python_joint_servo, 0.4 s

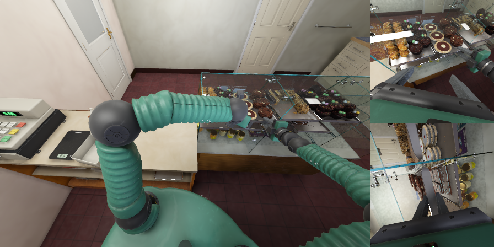R joints 44 54 47 92 107 9 116, 747 -218 1119, 82 34 -45, -42 -17 -89, 23. L joints 25 20 67 102 128 -43 55, 558 -27 1240, 60 -12 -79, -20 -98 0, 110. Torso joints 731. Base. Head 25 52. Camera 102 31 1712, 56 26 -79, 42 -91 0
right.servo_j([0.776, 0.935, 0.812, 1.602, 1.862, 0.155, 2.016])
right.gripper.move(0.023)
left.servo_j([0.442, 0.357, 1.174, 1.785, 2.231, -0.750, 0.954])
left.gripper.move(0.110)
torso.move(0.731)
base.move(0.000, 0.000, 0.000)
head.move(0.428, 0.902)

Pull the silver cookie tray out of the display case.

right.servo_j([0.790, 0.885, 0.736, 1.699, 2.061, 0.322, 1.835])
right.gripper.move(0.000)
left.servo_j([0.442, 0.355, 1.176, 1.783, 2.233, -0.753, 0.953])
torso.move(0.730)
head.move(0.425, 0.899)
